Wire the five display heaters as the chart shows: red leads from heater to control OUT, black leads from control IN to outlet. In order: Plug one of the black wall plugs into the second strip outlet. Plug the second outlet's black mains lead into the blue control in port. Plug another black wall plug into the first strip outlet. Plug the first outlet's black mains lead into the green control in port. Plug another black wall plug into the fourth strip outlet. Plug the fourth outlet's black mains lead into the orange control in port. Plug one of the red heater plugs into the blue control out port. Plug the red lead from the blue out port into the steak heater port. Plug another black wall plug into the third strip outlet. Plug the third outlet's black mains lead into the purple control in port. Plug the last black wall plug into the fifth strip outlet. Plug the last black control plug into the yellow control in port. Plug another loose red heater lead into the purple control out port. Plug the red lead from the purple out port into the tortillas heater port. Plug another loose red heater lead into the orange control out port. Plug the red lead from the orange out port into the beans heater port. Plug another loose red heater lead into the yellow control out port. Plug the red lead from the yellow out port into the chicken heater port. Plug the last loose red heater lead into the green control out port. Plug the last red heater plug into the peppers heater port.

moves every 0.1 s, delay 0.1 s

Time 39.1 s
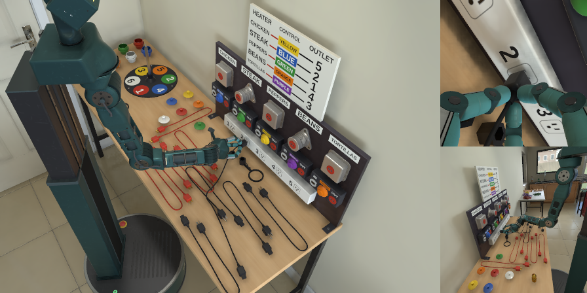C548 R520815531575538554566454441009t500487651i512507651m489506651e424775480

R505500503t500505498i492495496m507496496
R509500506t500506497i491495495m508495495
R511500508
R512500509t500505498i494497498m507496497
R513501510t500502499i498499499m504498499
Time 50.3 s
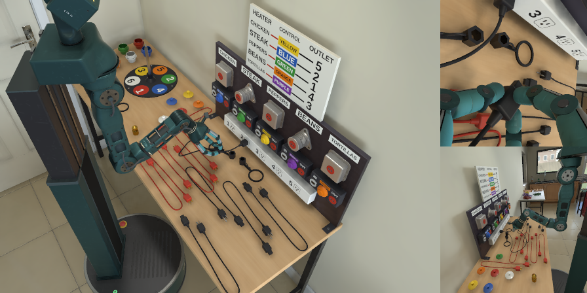C548 R494801521573568490531454417017t500480651i508504652m482511652e406777477

R464489546503481500500i474484478m526483483
R463488545503481499500i474484478m526483483
R462487544503481499500i474484478m526483483
R461487543503481499500i474484478m526483483
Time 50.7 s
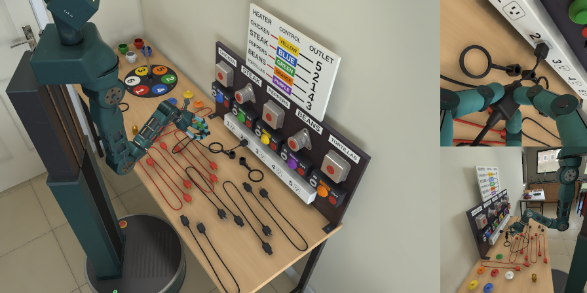C548 R478796541574566513553456427017t500480651i508504652m482511652e405777475

R460486542504481499500i474484478m526483483
R459485540505481498500i474484478m526483483
R459484538505481498500i474484478m526483483
R465487531504484498500i474484478m526483483
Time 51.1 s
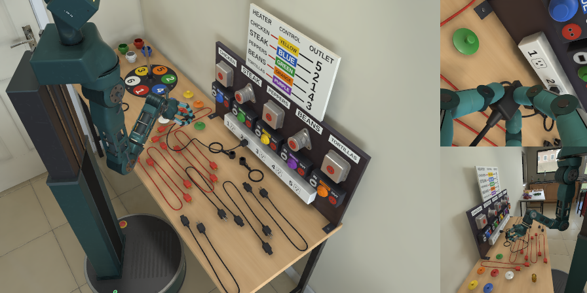C548 R462790557569563534568458440017t500480651i508504652m482511652e406777475

R474490523504489499500i474484478m526482483
R487495512502494500500t500519491i477486481m523484486
R496498504t500514494i482488486m518487490
Ri482488486m518487490
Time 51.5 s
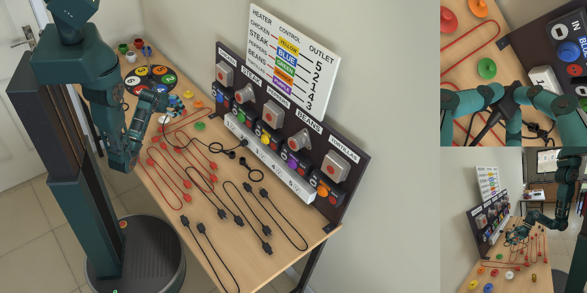C548 R453787565565561546575459448017t500479651i508504652m481511652e407777477

Rt500515493i482488486m518487489
R500500500501500500500i482488486m518486489
R503500501i482488486m518486490
R515500510i482488486m518486490
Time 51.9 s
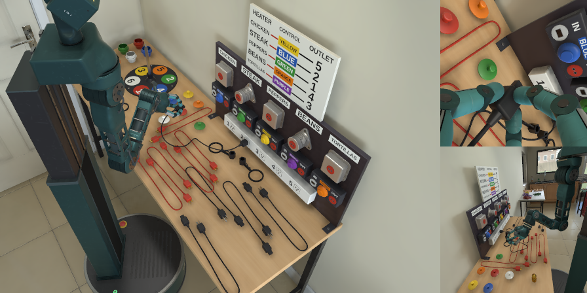C548 R453787565565561546575460448018t500479651i508505652m481511652e407777477

R528500520i482488486m518486489
R536501525i482488486m518486489
R537501526i482488486m518486489
R536500526t500516492i480487485m519485488
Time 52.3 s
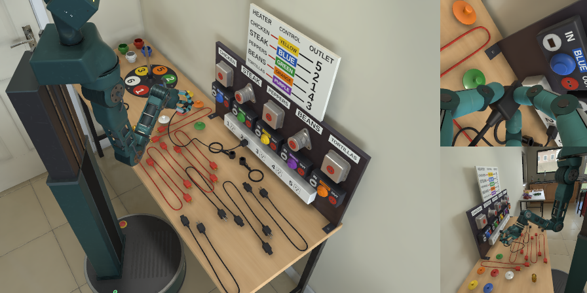C548 R467787575564561546575460448018t500479651i508505652m481511652e414776489

R535499525t500518491i478486482m522484486
R535499524t500521490i475485480m524482484
R532499523t500521489i474484478m526482483
R520500514i474484478m526482483
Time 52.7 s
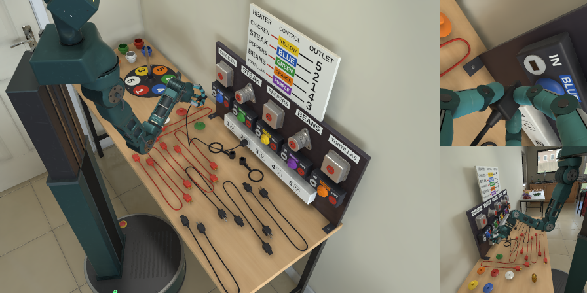C548 R481787586564561546575460448017t500479651i508504652m482511652e423772501

R507500505i474484478m526482483
Rt500519490i477486481m523483485
Rt500514493i482488486m517486489
Ri482488486m517486489
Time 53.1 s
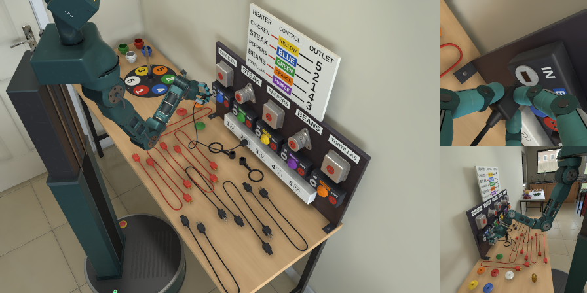C548 R483787587565561546575460448017t500479651i508504652m481511652e424772502

Ri482488486m517486489
Ri482488486m517486489
Ri482488486m517486490
R501499501499500500500i482488486m517485490
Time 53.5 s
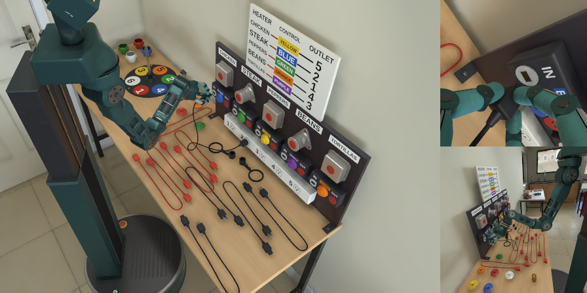C548 R483787587565561546575460448017t500479651i508504652m481511652e424772502

R504499504498501500500i482488486m517485490
R507499506498501500500i482488486m517485490
R507499506i482488486m517485490
R507500505i482488486m517485490
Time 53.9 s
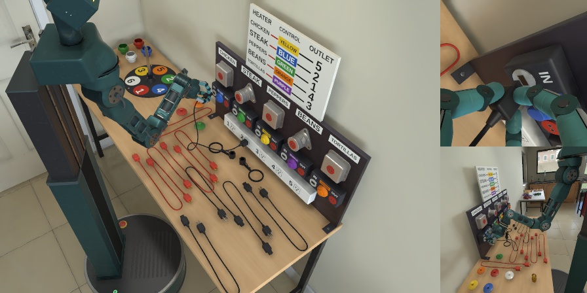C548 R485787589565562544575459448017t500479651i508504652m481511652e426771504

R506499505i482488486m517485490
R506500504i482488486m517485490
R508500505i482488486m517485490
R508500505t500515493i488492491m517485489
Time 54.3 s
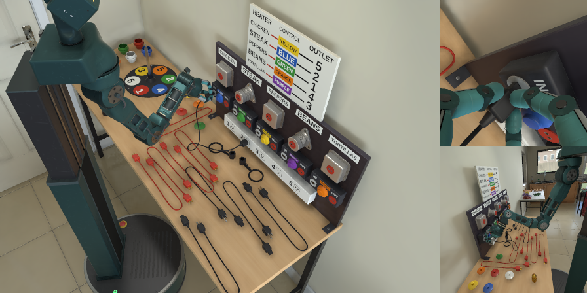C548 R488787591565562544575459448013t500479651i502501648m481511652e428769506

Rt499516493i494495496m518484489
R502500502500500500500t499518491i493494494m521482486
Rt499520490i490493492m523480484
R502501502t499522488i488492489m526478481
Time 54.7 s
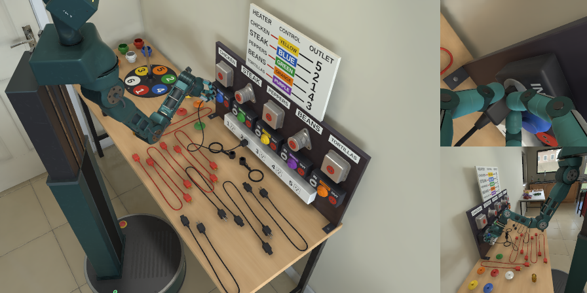C548 R489787592565562544575459448011t500480651i500500648m481511652e429769508

Rt499522488i488492490m526478481
Rt499522488i489492491m526478481
R502501501t499522489i489493492m525478481
R500501500t499522489i490493492m525477481
R498500498t499522489m525477481
R494500496t499521489i491494493m524477482
